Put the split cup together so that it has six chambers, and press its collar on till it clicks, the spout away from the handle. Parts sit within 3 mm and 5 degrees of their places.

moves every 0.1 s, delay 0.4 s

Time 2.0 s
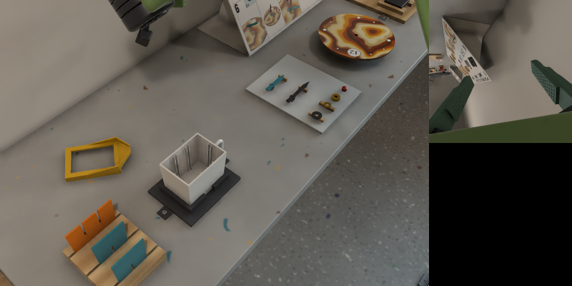C549 R476624461508551586400504507104e542519351

hold
R501504495498501500500
R503511488495503501491
R504518479491505502500
R505525471487507503489
R504527464485508503500
R502528461484508503490
R500527459483508504500
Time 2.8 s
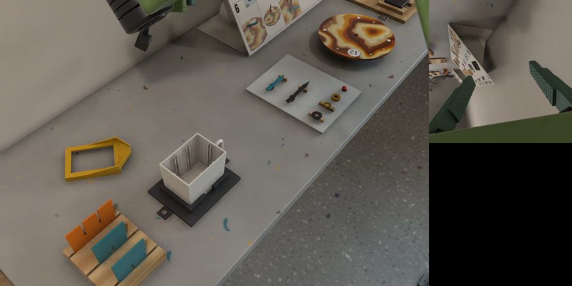C549 R477627457510555583400503510095e542519351

R498526458483508504489
R497524456483508504500
R495522454483507505489
R493520453483507506500
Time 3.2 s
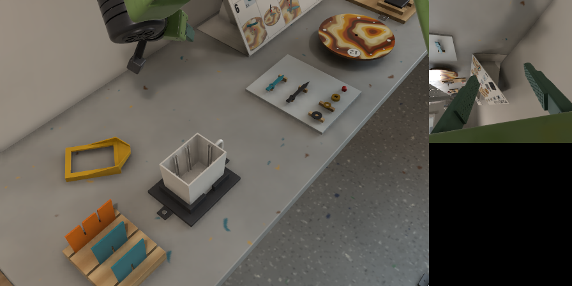C549 R478639441515572568402501520078e541518348

R491518453484507506490
R488517453484507506500
R486514452483506506489
R485511452483506507500
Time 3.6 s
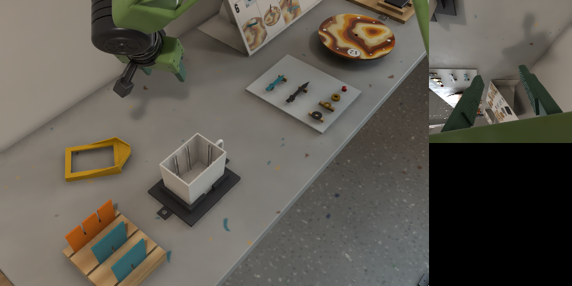C549 R476648422516587546405501531060e539518345

R484509452484507508489
R482507452484507508500
R479505453484507508490
R478502454485507509500
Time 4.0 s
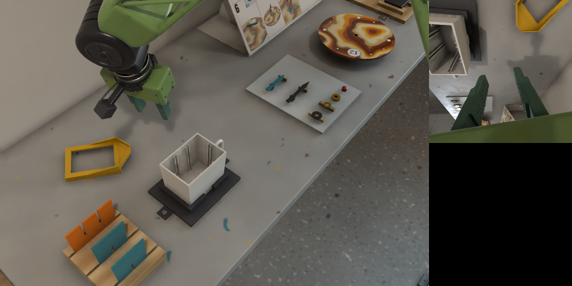C549 R472655404512596527408501539044e538518342

R477500454485507509500
R476498456485507509500
R474496458486507510500
R474493460486508511500
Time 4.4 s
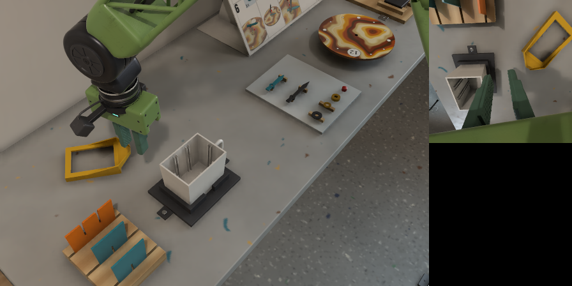C549 R463658381501600501413500550025e537517339

R474491461486508510500
R477491468488507509500
R482492477492505507500
R488495488495503505500
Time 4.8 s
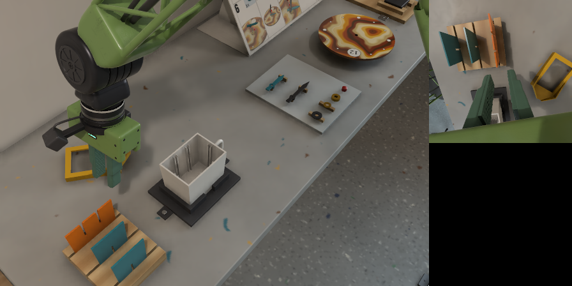C549 R452657362486597481419499559025e536517336

R494498495
hold
hold
R500501500
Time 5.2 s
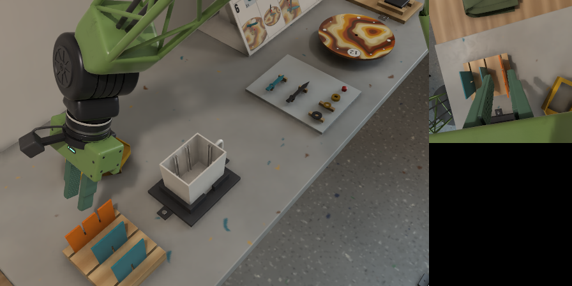C549 R443654350473591470425500566025e536516333

R502508501
R503515502
R503520503
R503521503
R503521503
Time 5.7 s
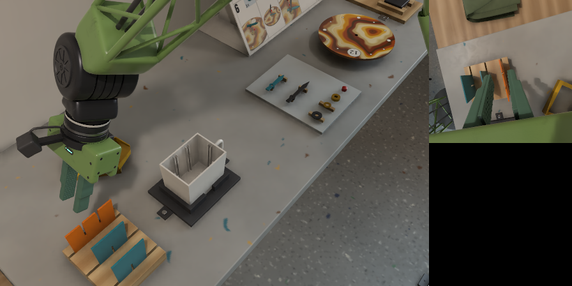C549 R443654349472591469425499566025e536516333

R503521503
R503521502
R501520501
R500516500
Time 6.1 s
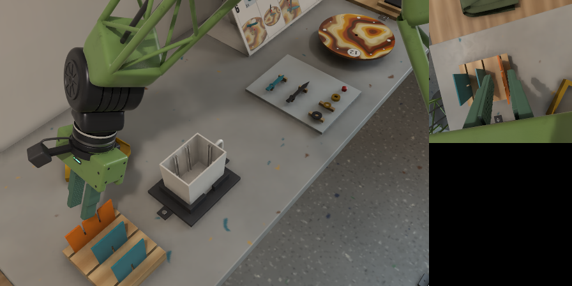C549 R444662350472591469425499566025e532519336

R500510500
R500505500
hold
hold
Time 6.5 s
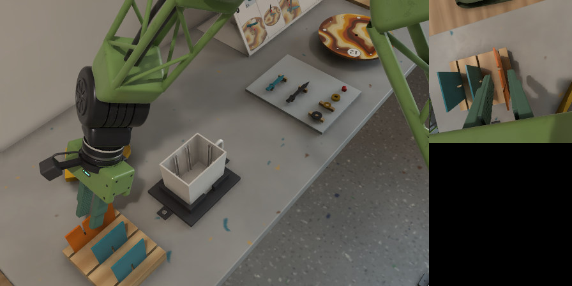C549 R445670351472591468425500566025e527523339

R501500500500500500476
hold
R500500500
hold
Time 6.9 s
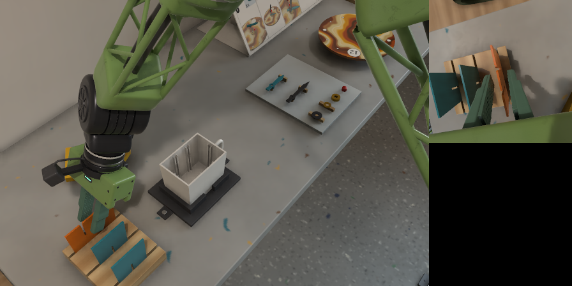C549 R445673351472591469425499566025e525524340

hold
hold
hold
hold
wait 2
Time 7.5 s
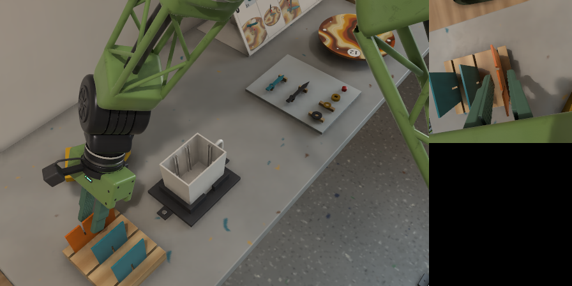C549 R445674351472591469425499566020e525524340

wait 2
R500492500
R500482500
R500469500
R501460501
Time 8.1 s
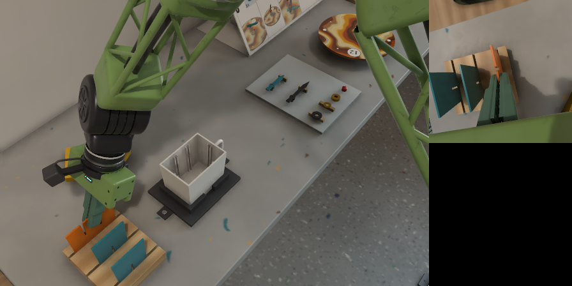C549 R445674351472591469425499566002e525524340

R509455505
R517457512
R528469521
R537483527499500499500
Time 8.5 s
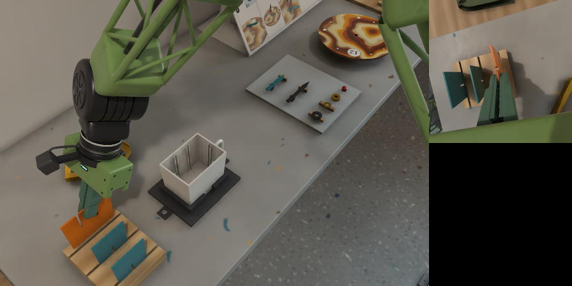C549 R445666351471591469425499566002e530521337

R542494530
R543498530
R544500530
R544501530
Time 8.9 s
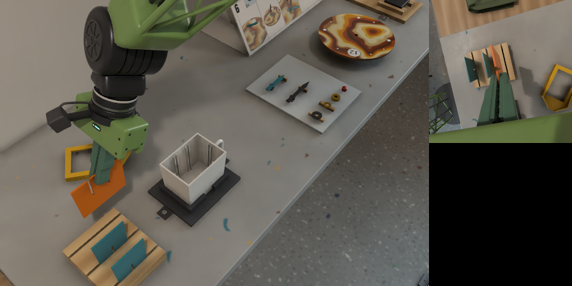C549 R452649356471591469425499566002e544513335

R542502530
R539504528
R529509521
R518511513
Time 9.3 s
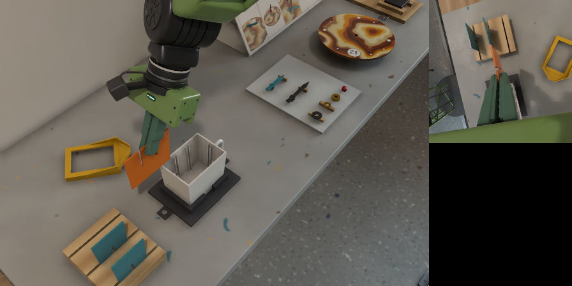C549 R471647369472590468425500566002e555509340

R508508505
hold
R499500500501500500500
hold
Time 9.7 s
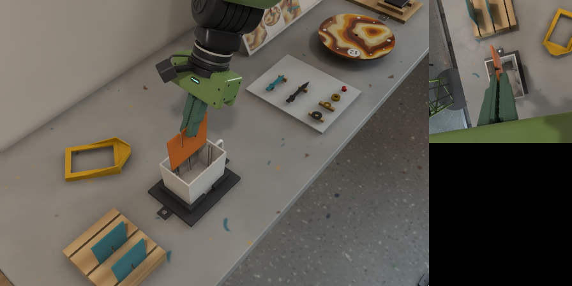C549 R488650381472590468425500566002e563508345

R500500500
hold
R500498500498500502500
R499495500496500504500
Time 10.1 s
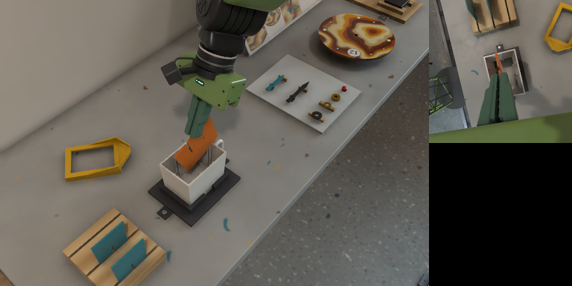C549 R489651382472591468425500566002e563509347

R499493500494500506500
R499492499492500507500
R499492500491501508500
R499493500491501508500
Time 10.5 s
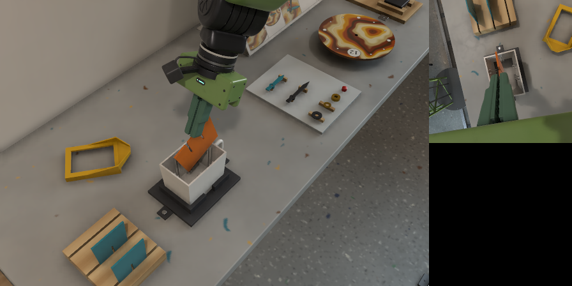C549 R489650382470590467425500566002e563509347

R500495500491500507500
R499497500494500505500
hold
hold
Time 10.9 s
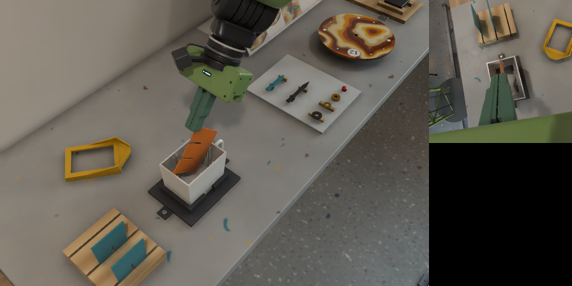C549 R489647382462583459426500567000e565509350

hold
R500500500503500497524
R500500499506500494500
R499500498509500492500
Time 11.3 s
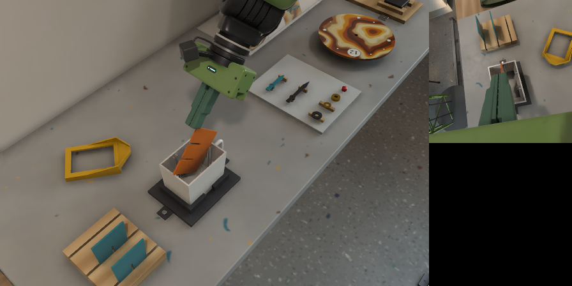C549 R489646382456576452426500567000e565511354

R499501499512500490500
R499500499513500489500
R499501499513500488500
R500502500514500488500
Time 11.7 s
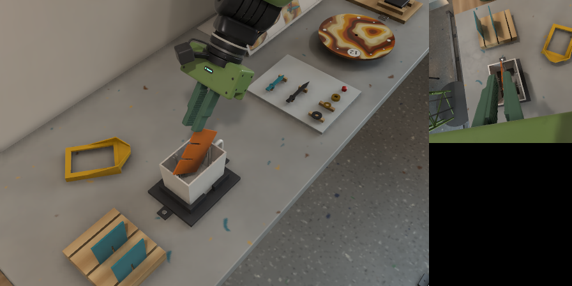C549 R488646382461581457426500567017e565510352

R500501499514500488500
R500501500514500488500
R499502500513500488500
R500502500513500488500
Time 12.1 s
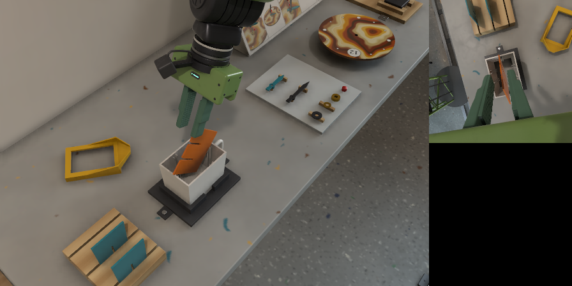C549 R488646382474592471426500567024e564507343

R501503500513499488500
R501505501514499488500
R501506501514500488500
R501509501513500489500
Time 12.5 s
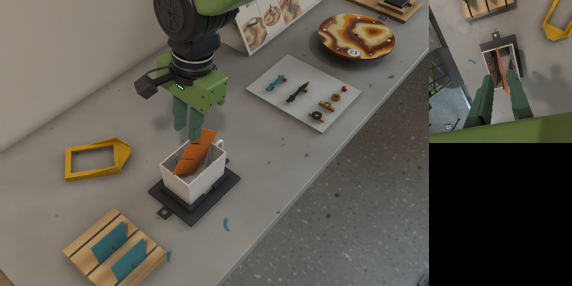C549 R488647381491599490426500567024e562506336

R502513503511500490500
R504519504507500493500
R504524504503500497500
R504521503
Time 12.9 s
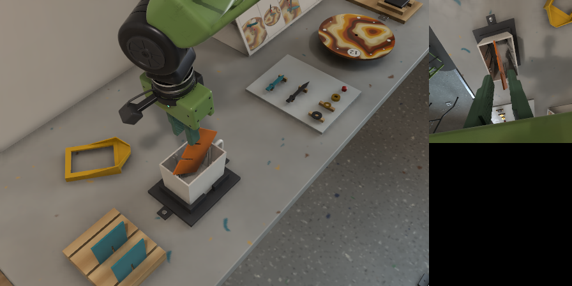C549 R488649382510599513425499566024e555507331

R503516503
R502512503
R502509502
hold
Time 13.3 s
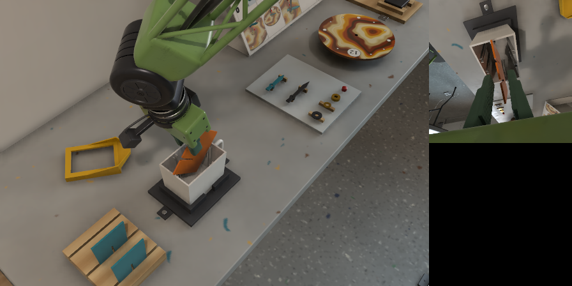C549 R490658383518596521425500566024e547511332

hold
R500500500500500500476
hold
hold
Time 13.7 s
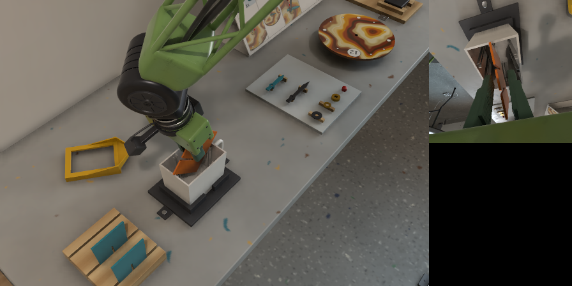C549 R491663384518596521425500566024e544513335

hold
hold
hold
hold
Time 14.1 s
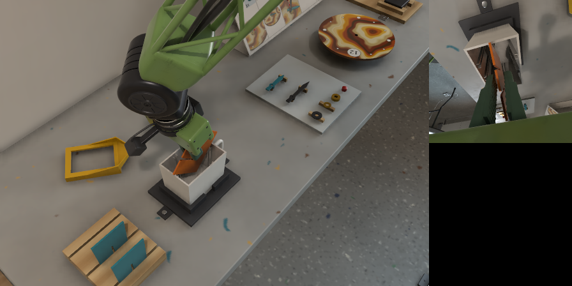C549 R491663384518596521425500566008e544513335

hold
R500495499497500502500
R499489499494500505500
R499485499491500509500
R498485498488500511500
R499487498486500512500
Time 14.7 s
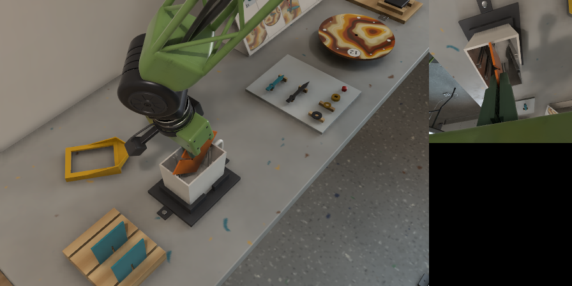C549 R491663384518596521425500566002e544513335

R498490499485500512500
R498493499486500512500
R498495498486500512500
R499496498486500512500
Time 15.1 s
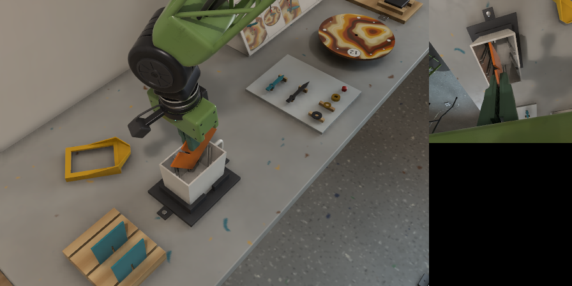C549 R490657384507599509425500566002e552509335

R499498498485500513500
R499499498486500513500
R498500499487500511500
R499500499489500509500
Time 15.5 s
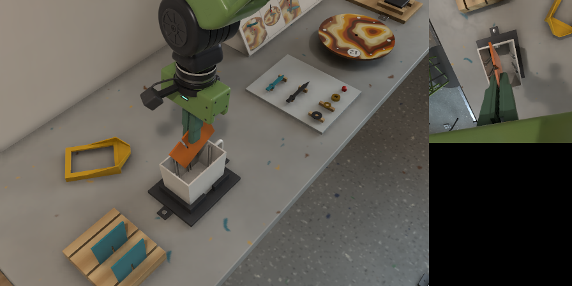C549 R489654383489599488425500566002e559508340

R499500500492500506500
R500500499496500503500
R500500500499500501500
R500500500
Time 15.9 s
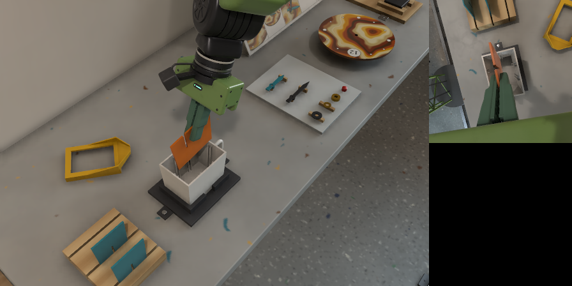C549 R489653382474592471425500566002e561509348

hold
R500501500
R500505500
R500509500
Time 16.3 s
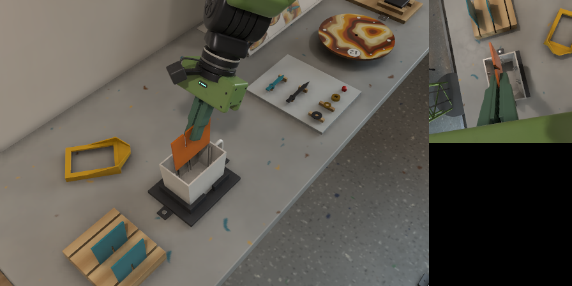C549 R489653382467586462425500566002e562511351

R500512500
R501513500
R500517500
R500521500
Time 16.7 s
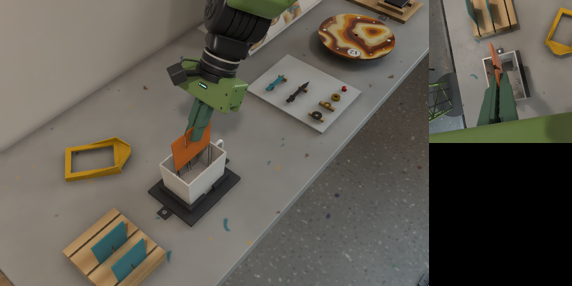C549 R489654382467587462425500566002e561511351

R500523500
R500522500
R500521500
R500520500
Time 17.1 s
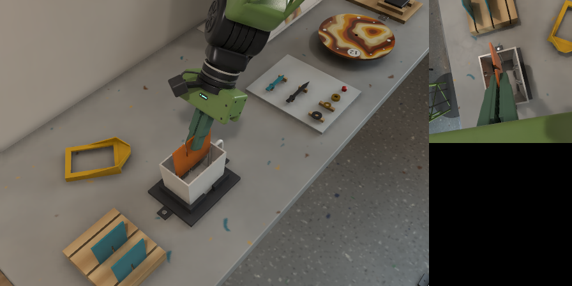C549 R489661382467587462425500566002e558513355

R500515500
R500510500
R500505500
hold
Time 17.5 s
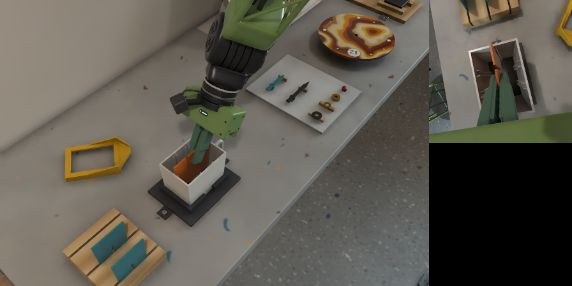C549 R489670382467586462425500566002e553518360

hold
hold
R500500500500500501518
hold
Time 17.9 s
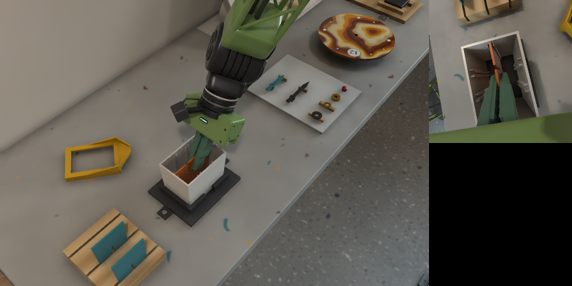C549 R489675382467587462425500566002e550520363

hold
hold
hold
hold
hold
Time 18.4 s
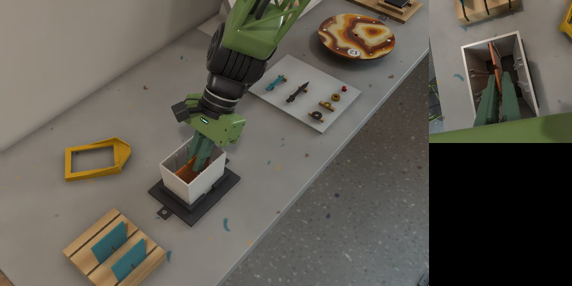C549 R489675382466586462425499566014e550520363

hold
R500490500
R500479499
R496468495501500499500
R490465489502500498500
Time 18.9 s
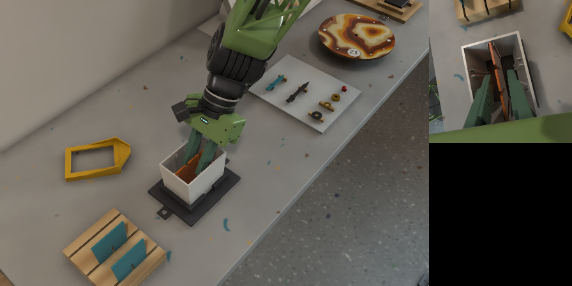C549 R489675382466586462425499566024e550520363

R480474478503500497500
R472487468505500496500
R466497463506500494500
R467499462506500494500
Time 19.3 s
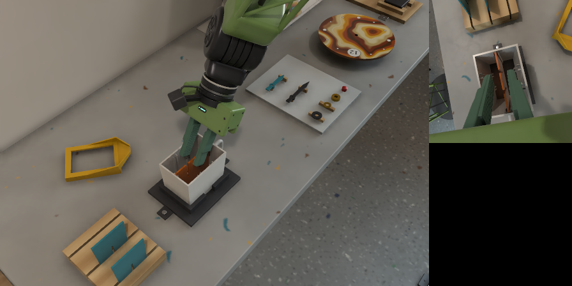C549 R487664381467587463425500566024e554516358

R467501463506500495500
R468501463506500495500
R469502464505500495500
R471506468505500496500
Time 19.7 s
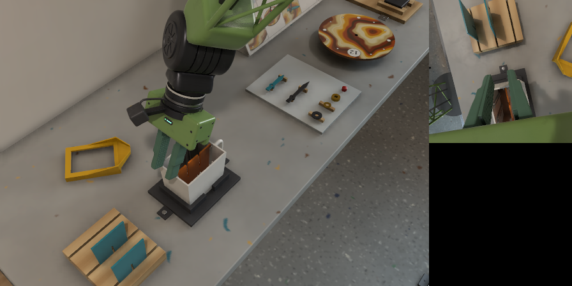C549 R475659367474592470425500566024e552512344

R480511478503500497500
R490512488502500499500
R496509496
hold
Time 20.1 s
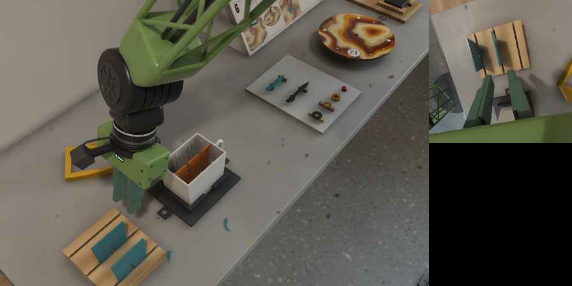C549 R461660351481596478425500566024e543512332

hold
hold
R500506500
R500513501
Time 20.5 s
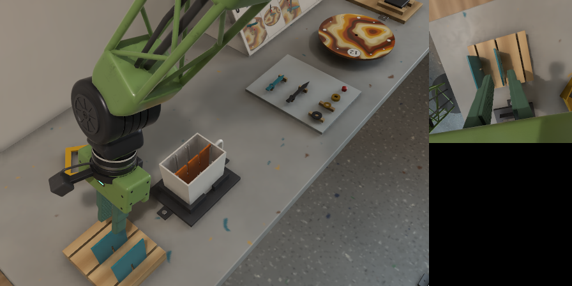C549 R457664346483597481425500566024e537515329

R500516501
R500514500
R500511500
R500508500
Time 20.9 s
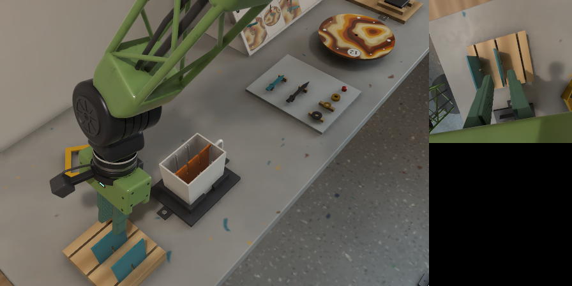C549 R457665346483597481425500566024e536515329

hold
hold
R500500500500500500476
hold
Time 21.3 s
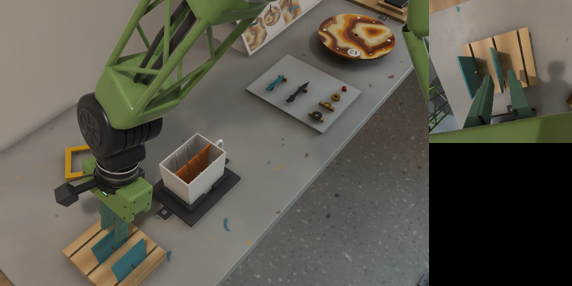C549 R457671347483597481425500566024e532518331

hold
hold
hold
hold
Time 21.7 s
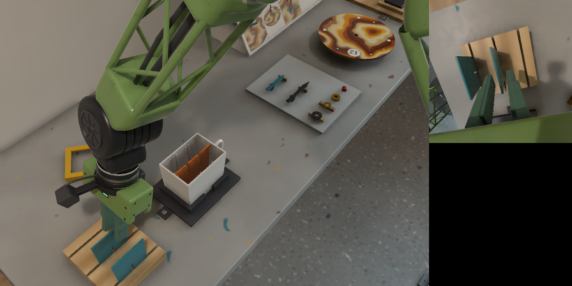C549 R457672347483597481425500566016e531518331

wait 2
R500493500
R500484500
R501473499500504500500
R501468499500508500500
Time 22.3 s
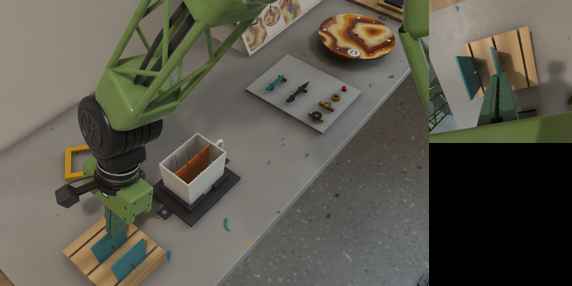C549 R457672347483597481425500566002e531518331

R501470500500512500500
R501475501500516500500
R503479502500518500500
R507479504500518500500
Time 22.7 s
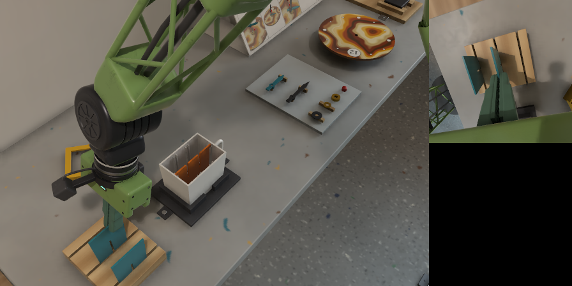C549 R457667346483597481426500567002e536515329

R509483508500518500500
R511485511500518500500
R512489513500518500500
R514492514500518500500
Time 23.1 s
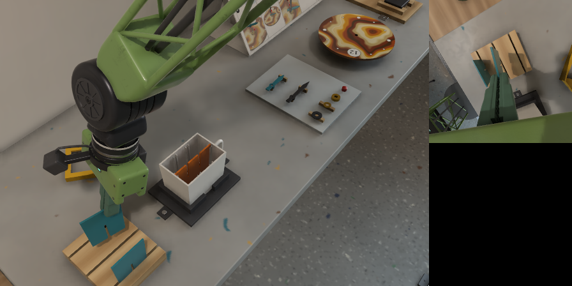C549 R458654347479597486444500583002e545510324

R515495514500518500500
R515497515500518500500
R515498515500517500500
R515500515500517499500
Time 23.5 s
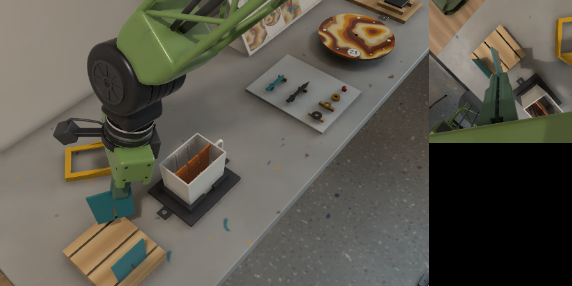C549 R462647351475597492468500595002e554506322

R514500515500518499500
R514500515500518500500
R515500515501518500500
R515500516501518500500
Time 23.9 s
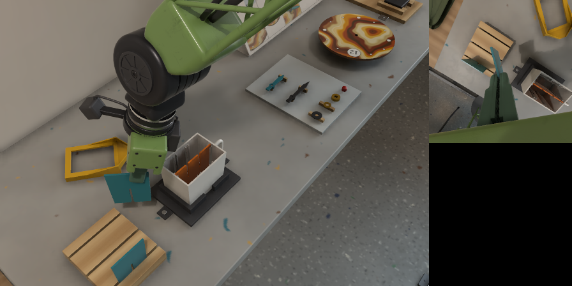C549 R469646357474596498495500600002e560504322

R514500516500518500500
R514500515500518500500
R514501515500518499500
R514501515500517499500
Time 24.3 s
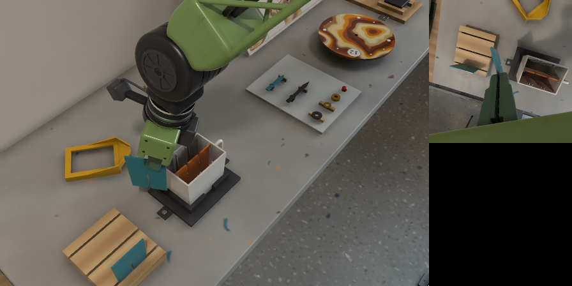C549 R475646364475597505522500598002e563502322

R515502517500517500500
R515504517501516500500
R513507515500510500500
R510510511500504500500
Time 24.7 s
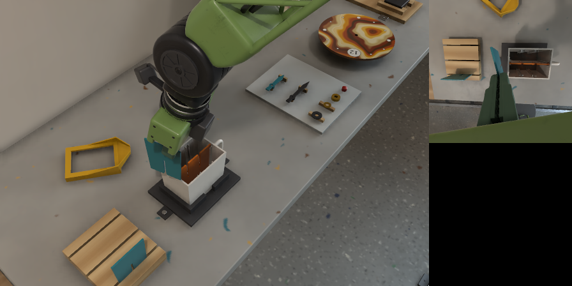C549 R482646371477597512548500588002e566502323

R506507506
hold
hold
hold
